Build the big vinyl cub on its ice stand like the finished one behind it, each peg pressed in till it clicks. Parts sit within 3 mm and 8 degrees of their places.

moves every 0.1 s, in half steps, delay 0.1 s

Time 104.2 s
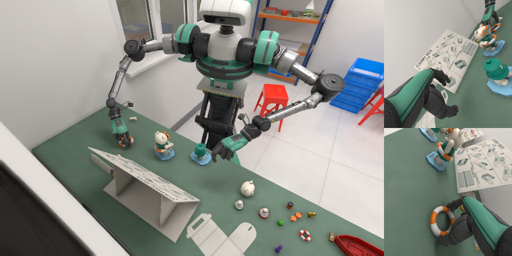C544 R395694437489599491556499417077t515502625i523597627m506591625r490541562l479540556e415598520 L526665376471593477589535528060t515491624i524416625m506416625r490460566l479461560e638608420

hold
hold
R500490500
R502474499
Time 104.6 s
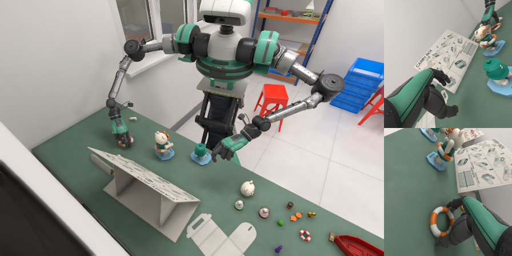C544 R395694437489599491556499417080t515500625i523600626m506591625r490541560l478541555e415598520 L526665376471593477589535528060t515491624i524416625m506416625r490460566l479461560e638608420

R505444497t500505500i500499500m500496500r500500501l501499501
R511416495t501505500i500498501m500498500
R522394491t501506500i500497501m500497500r499500500l501500500
R527406491502498499500t500498499i500498499m500495500r500499505l500499504
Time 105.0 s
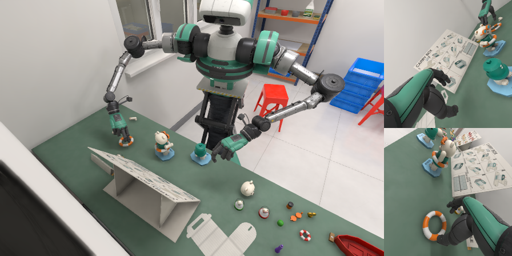C544 R397682436488599491556499417071t515506625i523599626m506586625r490541561l479540555e415595525 L525665376471593477589535528060t515491624i524416625m506416625r490460566l479461560e638608420

R518446495t500500499i500500499m500495500
Rt500500499i500500498m500495500
Rt500503500i500498499m500495500
R500500500t500504500i500496500m500495500
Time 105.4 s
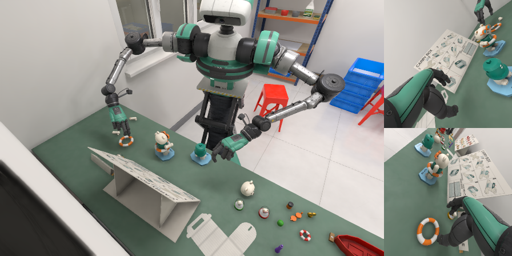C544 R400672435489599492557500418066t515507624i523597625m506580625r490540566l479539559e416592529 L526665376471593477589535528060t515491624i524416625m506416625r490460566l479461560e638608420

Rt500505500i500494500m500495500
Ri500494500m500495500
Rt500504500i500495500m500495500
Rt500504500i500494500m500495500
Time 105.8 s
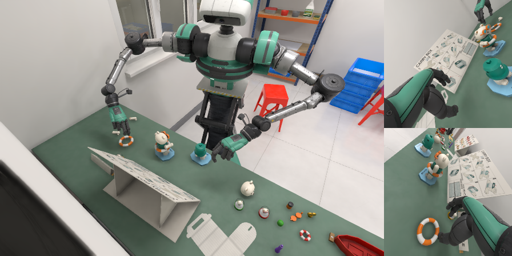C544 R400672435489599492557500418055t515512624i523590625m506574625r490540566l479539559e416592529 L526665376471593477589535528060t515491624i524416625m506416625r490460566l479461560e638608420

Rt500504500i500494500m500495500
Rt500504500i500495500m500495500
Rt500504500i500495500m500495500
Rt500504500i500495500m500495500
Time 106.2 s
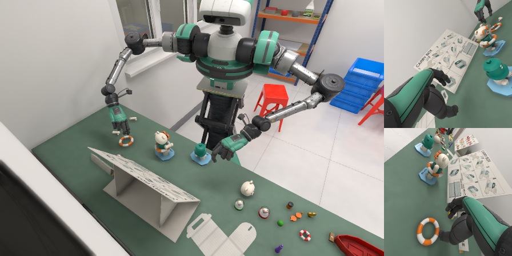C544 R400672435489599492557500418044t515516624i523583625m506567625r490540566l479539559e416592529 L526665376471593477589535528060t515491624i524416625m506416625r490460566l479461560e638608420

Rt500504500i500495500m500495500
Rt500504500i500495500m500495500
Rt500504500i500495500m500495500
Rt500504500i500495500m500495500
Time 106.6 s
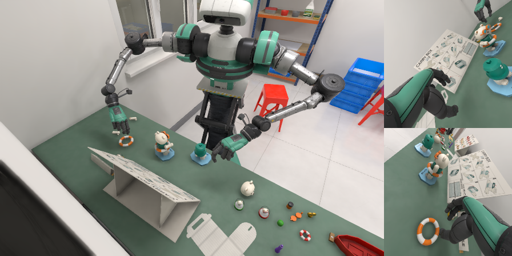C544 R400672435489599492557500418033t515521624i523577625m506561625r490540566l479539559e416592529 L526665376471593477589535528060t515491624i524416625m506416625r490460566l479461560e638608420

Rt500505500i500495500m500495500
Rt500505500i500495500m500495500
Rt500505500i500495500m500495500
Rt499505500i500495500m500495500
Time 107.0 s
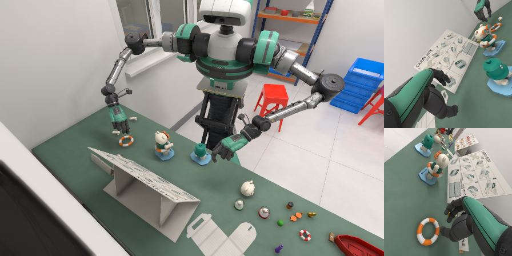C544 R400672435489599492557500418022t516526625i523571625m506555625r490540566l479539559e416592529 L526665376471593477589535528060t515491624i524416625m506416625r490460566l479461560e638608420

Rt499505500i500495500m500496500
Rt500505500i500495500
Rt500505500i500495500
Rt500505500i500495500
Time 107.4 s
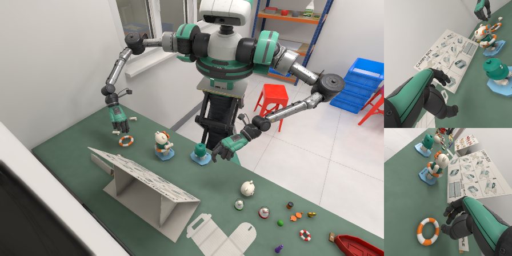C544 R400672435489599492557500418010t515532625i523565625m506550626r490540566l479539559e416592529 L526665376471593477589535528060t515491624i524416625m506416625r490460566l479461560e638608420

Rt500505500i500495500
Rt500505500i500495500
Rm500502500
R500492500t500494500i500503500m500512500
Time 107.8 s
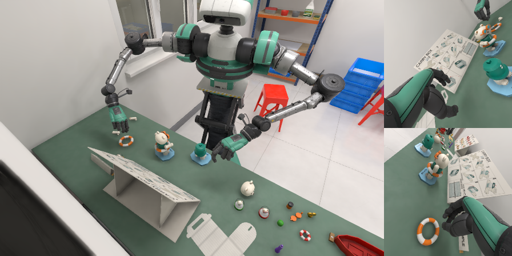C544 R400672435489599492557500418001t515538625i523559625m506550625r490540566l479539559e416592529 L526665376471593477589535528060t515491624i524416625m506416625r490460566l479461560e638608420

R500478500t500487500i500510500m500518500
R498474501t500482500i500515500m500520500
R496482502500502500500t500481500i500517500m500519500
R493520504500506500500t500481500i500518500m500518500
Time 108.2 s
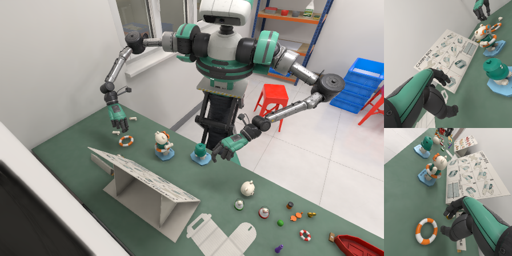C544 R399669436489599492557500418030t515524625i523570625m506570625r490540566l479539559e416591531 L526665376471593477589535528060t515491624i524416625m506416625r490460566l479461560e638608420

R488568506500508500500t500481500i500518500m500518500
R488588506500508500500t500482500i500518500m500518500
R491570505t500482500i500518500m500518500
R495538503500502500500t500484498i500513499m500516499
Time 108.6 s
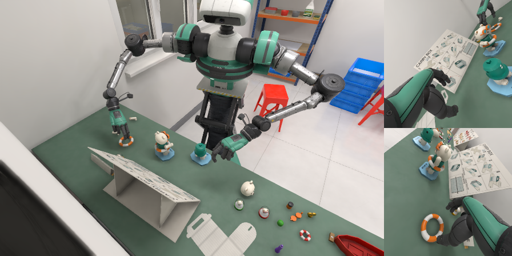C544 R397681436489599492553499415077t515501625i523593626m506593626r490540566l479539559e416593528 L526665376471593477589535528060t515491624i524416625m506416625r490460566l479461560e638608420

R499518503i500509498
R500506500m500505500
hold
Rt500499500
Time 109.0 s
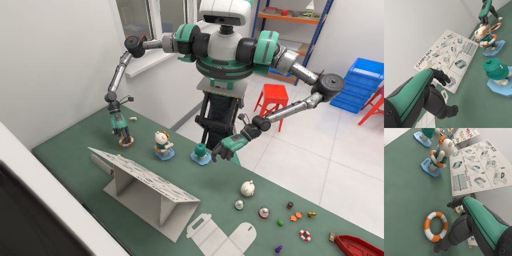C544 R397684437489599493552500415096t515488623i523601626m506606625r490540566l479539559e415595526 L526665376471593477589535528060t515491624i524416625m506416625r490460566l479461560e638608420

hold
hold
R498504501
R495510503
R493522504500498500500
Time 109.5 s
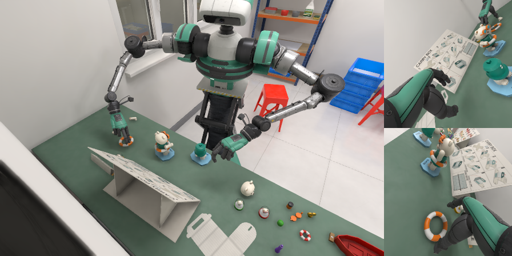C544 R397685437489599493552500415096t515488623i523601626m506606626r490540566l479539559e415595526 L526665376471593477589535528060t515491624i524416625m506416625r490460566l479461560e638608420

R495530503
R496536502
R498534501
R500526500
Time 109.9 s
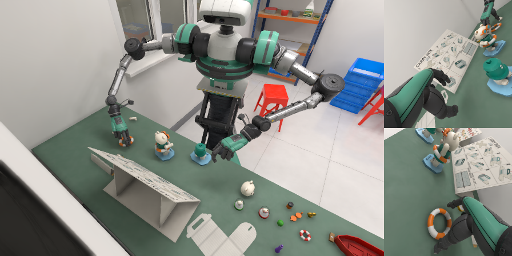C544 R396691437489599492553499415096t515488623i523601626m506606626r490540566l479539559e415597523 L526665376471593477589535528060t515491624i524416625m506416625r490460566l479461560e638608420

R500516500
R500508500
hold
hold
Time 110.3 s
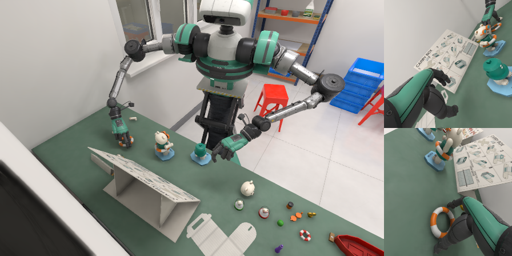C544 R396694437489599492553499415096t515488623i523601626m506606626r490540566l479539559e415599521 L526665376471593477589535528060t515491624i524416625m506416625r490460566l479461560e638608420

hold
Rt500506502i501498500m500495500
Ri501498500
Ri500499499
Rt500504500i500503498m500496500
Rt500503500i500504498m500496500
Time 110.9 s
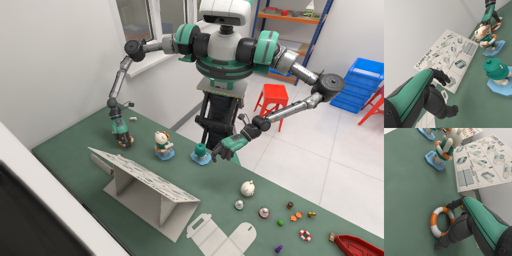C544 R396694437489599492553499415090t515493625i524595627m506602626r490540566l479539559e415599521 L526665376471593477589535528060t515491624i524416625m506416625r490460566l479461560e638608420

Rt500503500i500505498m500496500
Rt500504500i500509498m500495500
Rm500495500
Rt500503500m500495500
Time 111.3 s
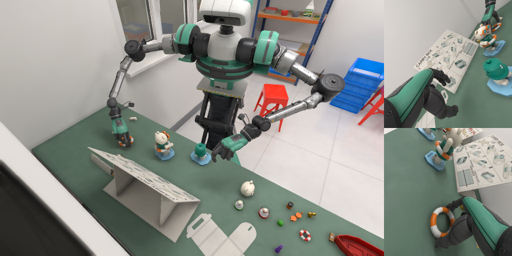C544 R396694437489599492553499415084t515497625i523597627m506597625r490540566l479539559e415599521 L526665376471593477589535528060t515491624i524416625m506416625r490460566l479461560e638608420

Rt500503500m500495500
Rt500499500m500500499
Rt500506501i500499501m500498500r500500499
Rt500513501i500495501m500495500r500500497l501500498
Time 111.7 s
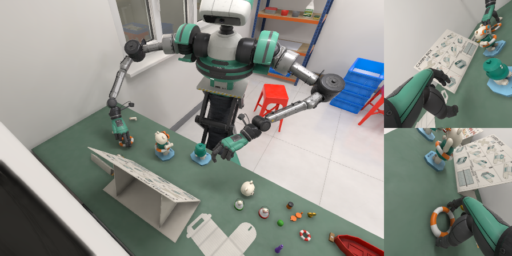C544 R396694437489599492553499415084t515499625i523602626m506593625r490540566l479539559e415599521 L526665376471593477589535528060t515491624i524416625m506416625r490460566l479461560e638608420

Rt500518501i500493502m500491500
Rt500510500i500497501m500492500r500500497l501500497
Rt500503500i500501500m500493500r500500497
Rt500502500m500494500l500500498
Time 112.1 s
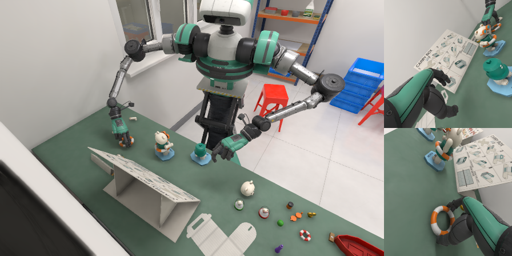C544 R396694437489599492553499415077t515504625i523598627m506593625r490540562l479539557e415599521 L526665376471593477589535528060t515491624i524416625m506416625r490460566l479461560e638608420

Rr500501498l500501499
hold
R500498500
R500488500e498488501
R500474500
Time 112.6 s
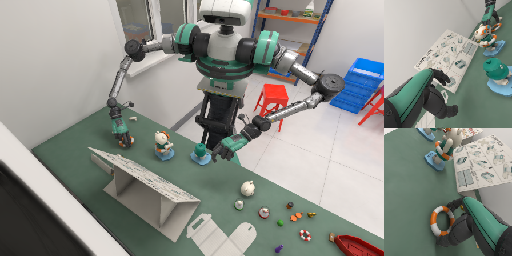C544 R396694437489599492553499415079t515502625i523599626m506592625r490541560l479540555e415599521 L526665376471593477589535528060t515491624i524416625m506416625r490460566l479461560e638608420

R504444498t500504500m500498500r500500501
R512418496t500504500i500498500m500499500
R522394491500498500500t500505500i500497500m500498500r499500500
R527406491t499499499i501501499m500495500r500499505l500499504
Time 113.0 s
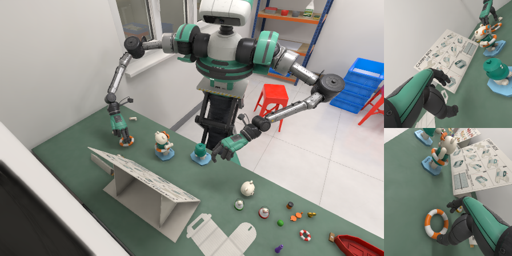C544 R396684437489599492553499415071t516507625i523598627m506588625r490541561l479540555e415595526 L525665376471593477589535528060t515491624i524416625m506416625r490460566l479461560e638608420

R517446494t499499499i501500499m500495500
R506486499t500500499i500499499m500495500
Rt500503500i500497500m500495500
Rt500504500i500496500m500495500
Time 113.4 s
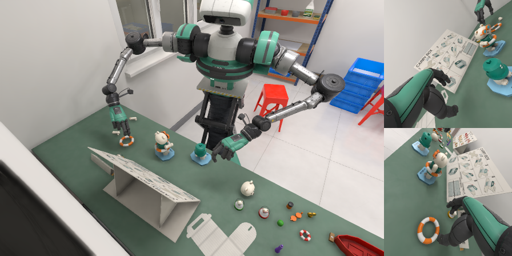C544 R400672436488599492553500416067t515508624i524596626m506583625r490540566l479539559e416592531 L526665376470593477589535528060t515491624i524416625m506416625r490460566l479461560e638608420

Rt500505500i500496500m500495500
Rm500495500
Rt500504500i500497500m500495500
Rt500504500i500496500m500495500
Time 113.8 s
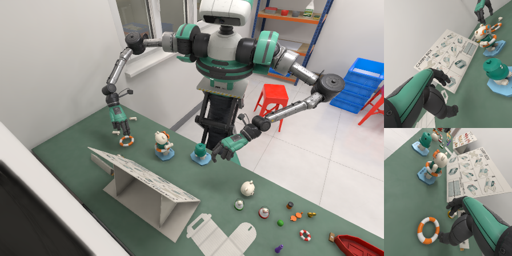C544 R400672436489599492554500416057t515513624i524592626m506577625r490540566l479539559e416592531 L526665376471593477589535528060t515491624i524416625m506416625r490460566l479461560e638608420

Rm500495500
Rt500503500i500496500m500495500
Rt500503500i500496500m501495500
Rt500504500i500496500m501495500
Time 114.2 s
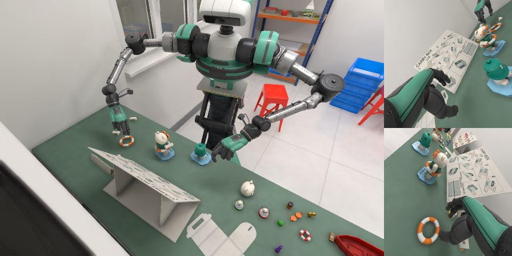C544 R400672436489599492554500416048t515516624i524588626m506570625r490540566l479539559e416592531 L526665376471593477589535528060t515491624i524416625m506416625r490460566l479461560e638608420

Ri500496500m500495500
Rt500504500i500496500m500495500
Rt500504500i500496500m500495500
Rt500504500i500495500m500495500
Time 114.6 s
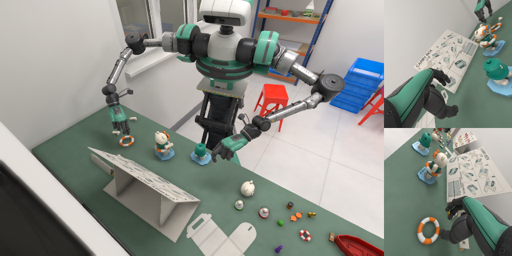C544 R400672436489599492554500416038t515520624i524583626m506564625r490540566l479539559e416592531 L526665376471593477589535528060t515491624i524416625m506416625r490460566l479461560e638608420

Rt500504500i500495500m500495500
Rt500504500i500495500m500495500
Rt500504500i500494500m500495500
Rt500504500i500494500m500494500
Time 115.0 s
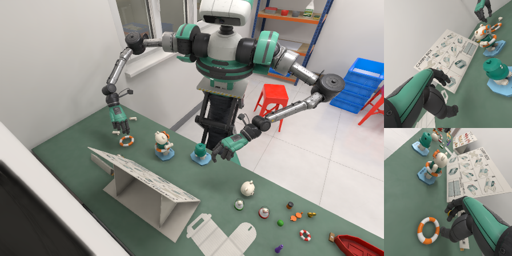C544 R400672436489599492554500416027t515525624i524577626m506558626r490540566l479539559e416592531 L526665376471593477589535528060t515491624i524416625m506416625r490460566l479461560e638608420

Rt500505500i500494500m500494500
Rt500505500i500494500
Rt500505500i500494500
Rt499505500i500494500
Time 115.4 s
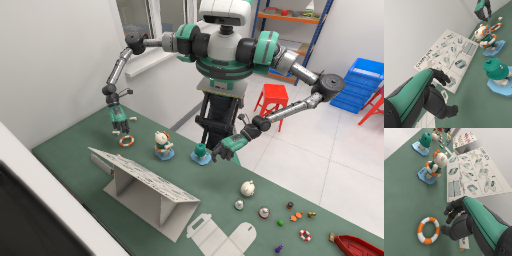C544 R400672436489599492554500416015t516530625i524569626m507551626r490540566l479539559e416592531 L526665376471593477589535528060t515491624i524416625m506416625r490460566l479461560e638608420

Rt499505500i500494500
Rt500505500i500494500
Rt500505500i500494500
R500494500t500496500i500500499m500511500
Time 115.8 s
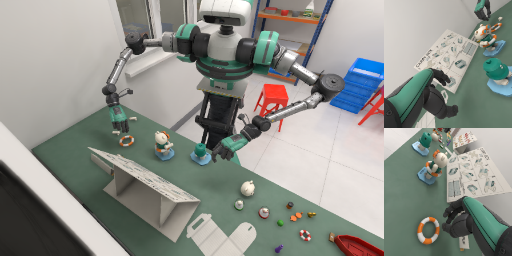C544 R400672436489599492554500416005t515536625i524562626m506551626r490540566l479539559e416592531 L526665376471593477589535528060t515491624i524416625m506416625r490460566l479461560e638608420

R500482500t500489500i500507500m500517500
R498474501t500483500i500514500m500520500
R498478501500502500500t500482500i500517500m500519500
R495504503500504500500t500481500i500517500m500518500
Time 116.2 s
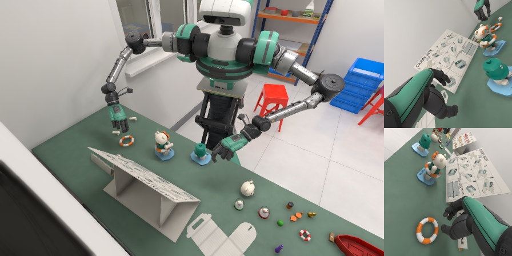C544 R400669436489599492554500416023t515528625i524566626m507566626r490540566l479539559e416592532 L526665376471593477589535528060t515491624i524416625m506416625r490460566l479461560e638608420

R491554505500508500500t500482500i500517500m500518500
R489586505500508500500t500481500i500517500m500518500
R493578504500506500500t500482500i500518500m500518500
R495548503500504500500t500482498i500515499m500517499
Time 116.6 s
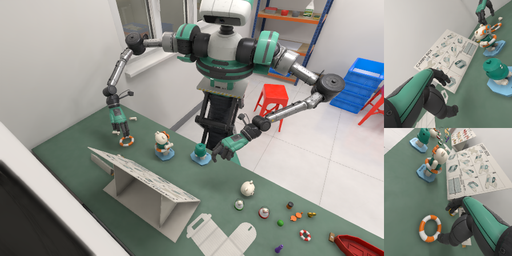C544 R398677437489599493550500413068t515506625i524588626m507589626r490540566l479539559e416593529 L526665376471593477589535528060t515491624i524416625m506416625r490460566l479461560e638608420

R498524501i500511499
R501510502
Rm500502500
hold
